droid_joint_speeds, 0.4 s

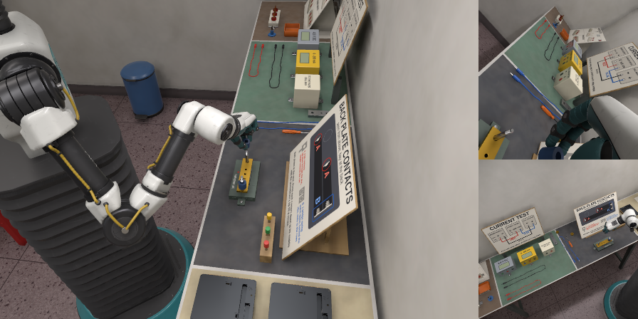R joints 8 27 127 46 -80 -31, 467 -236 192, 33 -4 -94, 63 76 18, 14, tips 15 31 124, 24 60 125, 6 59 125, -10 43 56, -22 42 51. Torso joints 394. Base. Camera 129 -907 877, 30 64 -71, 88 -47 -5

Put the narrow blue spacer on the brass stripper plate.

[-0.01, 0.03, 0.00, 0.02, 0.03, 0.01, 1.00, 0.000, 0.000, 0.000, 0.000, 0.000, 0.000, 0.000, 0.000, 0.000, 0.000, 0.000, 0.000, 0.000, 0.000, 0.000, 0.000, 0.048, 0.165, -0.002]
